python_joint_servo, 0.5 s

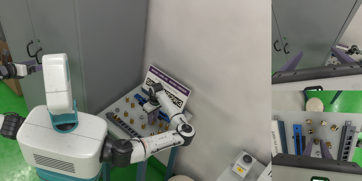R joints 76 53 -79 93 -99 91 166, 491 -305 29, 0 -1 -100, -80 60 0, 30. L joints 31 72 30 142 92 -82 -126, 392 257 404, 85 -38 -37, -26 -90 34, 128. Torso joints 360. Base. Camera -614 -406 1405, 68 13 -72, 24 -97 5
right.servo_j([1.325, 0.927, -1.376, 1.625, -1.721, 1.582, 2.893])
right.gripper.move(0.030)
left.servo_j([0.540, 1.262, 0.520, 2.482, 1.613, -1.429, -2.207])
left.gripper.move(0.128)
torso.move(0.360)
base.move(0.000, 0.000, 0.000)

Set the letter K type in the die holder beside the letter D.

right.servo_j([1.323, 0.927, -1.376, 1.625, -1.723, 1.580, 2.891])
right.gripper.move(0.002)
